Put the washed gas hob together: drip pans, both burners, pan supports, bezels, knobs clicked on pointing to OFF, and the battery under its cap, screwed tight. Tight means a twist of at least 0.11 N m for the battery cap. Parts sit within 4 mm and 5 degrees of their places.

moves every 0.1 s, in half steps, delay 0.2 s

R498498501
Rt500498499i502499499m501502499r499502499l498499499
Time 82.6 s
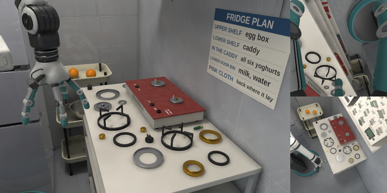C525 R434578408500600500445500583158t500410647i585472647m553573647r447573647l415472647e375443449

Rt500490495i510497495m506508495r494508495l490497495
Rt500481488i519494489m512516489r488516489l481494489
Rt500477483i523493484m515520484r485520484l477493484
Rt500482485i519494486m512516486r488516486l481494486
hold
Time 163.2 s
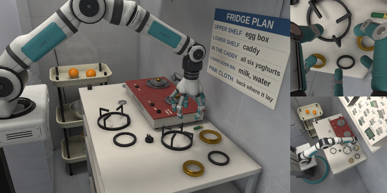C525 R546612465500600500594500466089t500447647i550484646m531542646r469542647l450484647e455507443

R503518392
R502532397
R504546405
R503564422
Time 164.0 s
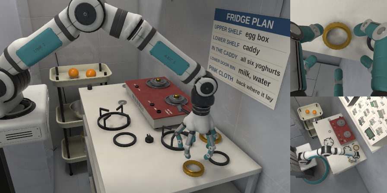C525 R547631426499600501594501466089t500447647i550484646m531542646r469543647l450484647e462514428

hold
hold
R498496501
hold
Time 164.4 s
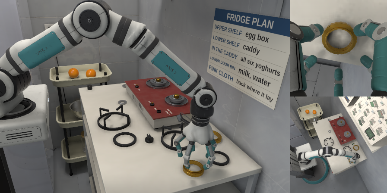C525 R548635425500600500594500466089t500447647i550484646m531542646r469543647l450484647e463516427

hold
R498498501
R497498502
hold
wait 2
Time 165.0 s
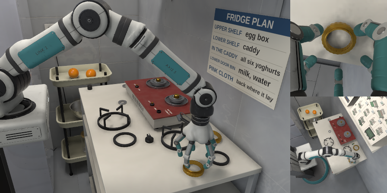C525 R547635425500600500594500466089t500447647i550484646m531542646r469543647l450484647e463515428

R500512500
R500526500
R498538501
R497542499
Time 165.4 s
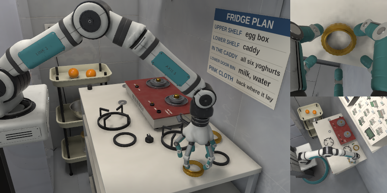C525 R548638426500600500594500466089t500447647i550484646m531542646r469543647l450484647e464517428

R497534499
R497524499t500502500i498500500m499499500r501499500l502501500
R500512500t500505500i495501500m497496500r503496500l505502500
Rt500505500
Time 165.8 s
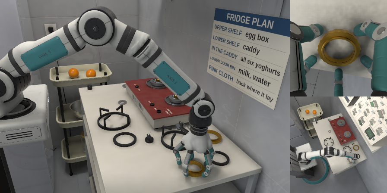C525 R547646426500600500594500466089t500448647i550484646m531542646r469542647l450484647e466521428

Rt500505500i495502500m497496500r503496500l505501500
Rt500505500i495502500m497496500r503496500l505501500
R497500499t500506500i495502500m497496500r503496500l505501500
Rt500501500i500499500r503496500l501500500
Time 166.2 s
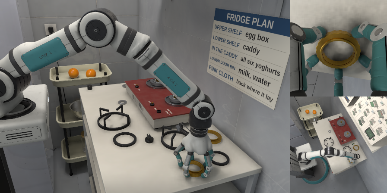C525 R548647426500600500594500466077t500454647i544486647m528538646r472538647l456486647e467522428

Rt500504499i495501499m497496499r503496499l505502499
Rt500510496i486504496m492489496r508488496l514505496
Rt500517495i478508493m487482493r513482493l522507493
Rt500518494i476508492m486480492r514480492l524508492
Rt500517495
hold
R497490499
R498474501
R499448506
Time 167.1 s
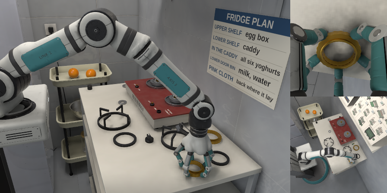C525 R547647426500600500594500466073t500456646i542486646m526537646r474536646l458487646e466521428

R499422513
R496406524
R496406538
R496414557
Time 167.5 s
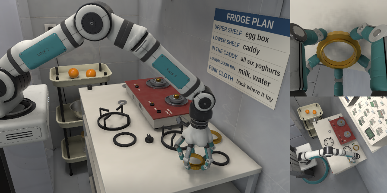C525 R548634428500600500594500466073t500456646i542486646m526537646r474536646l458487646e461513429

R495426571
R494442584
R495458593500500500500
R493470599
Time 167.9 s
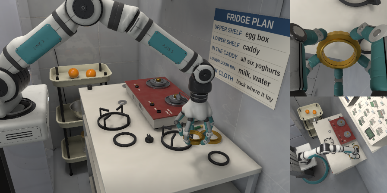C525 R547616441500600500594500466073t500456646i542486646m526537646r474536646l458487646e456507436

R493482601
R493490601
R493494601
R493498601
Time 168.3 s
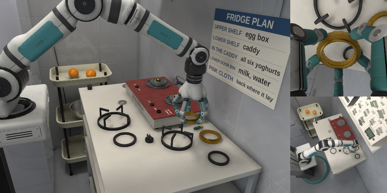C525 R546611464500600500594500466073t500456646i542486646m526537646r474536646l458487646e455507445

R493500601
R494498600i478509492m487480493l523506492
R493498599
R492498600
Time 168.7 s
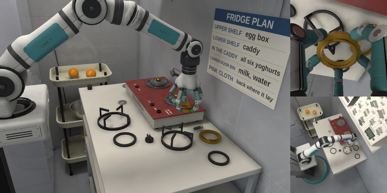C525 R545611487500600499594500466073t500456646i542486646m526537646r474536646l458487646e456512456

R493500601
R494504600
R493510599
R494518596
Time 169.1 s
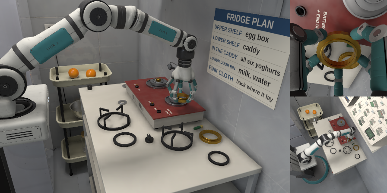C525 R544611510500600499594500466073t500456646i542487646m526537646r473536646l458486646e457522467

R494526589
R495532567
R496532538
R497522514
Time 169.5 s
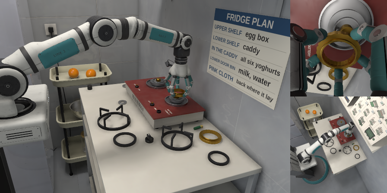C525 R543617532500600499594500466073t500456646i542487646m526537646r473536646l458486646e460539477

hold
hold
Rm488479493r514481493
hold
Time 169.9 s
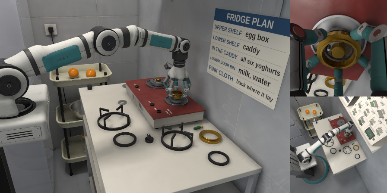C525 R543621535500600500594500466073t500456646i542487646m526537646r473536646l458486646e460542478

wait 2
R499498494
hold
R499496494
hold
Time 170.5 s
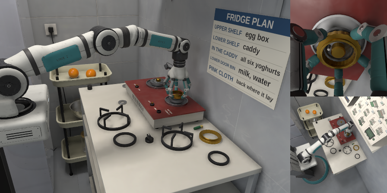C525 R543621535500600500594500466073t500456646i542486646m526537646r474536646l458486646e460542478

hold
hold
R498502497
R498506497
R498508497
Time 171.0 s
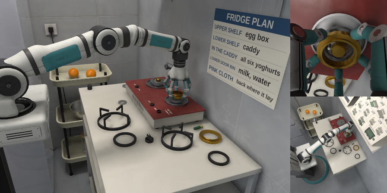C525 R543621534500600500594500466073t500456646i542486646m526537646r474536646l458486646e460542478

R497508499
R497506499
R498502497
hold
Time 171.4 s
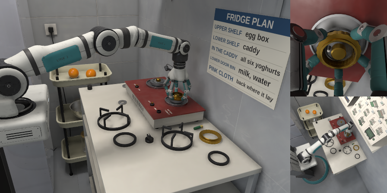C525 R543623535500600500594500466073t500456646i542486646m526537646r474536646l458486646e460543478

hold
hold
Rt500514497i486506497m492484496r511486496l516505496
Rt500502502i502500503m497492501r505495501l498499503
Rt500480505i532490503m510512505r491513505l472491505
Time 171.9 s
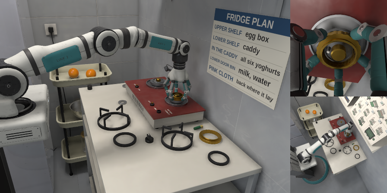C525 R543623535500600500594500466073t500456646i543486646m526537646r474536646l458486646e460543478

Rt500462502i558481491m521528502r478530502l445482494
Rt500462499i557481486m523534499r474535498l437480482
Rt500472496i538487484m517526496
Rm509514496
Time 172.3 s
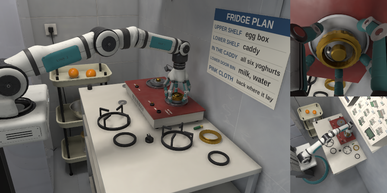C525 R543624535500600500594500466119t500430651i581474648m540553651r461554651l422475649e460543478

Rt500496499i512496491l490497492
Rt500498499
Rl497499497
Rt500505499m498497500r502497500
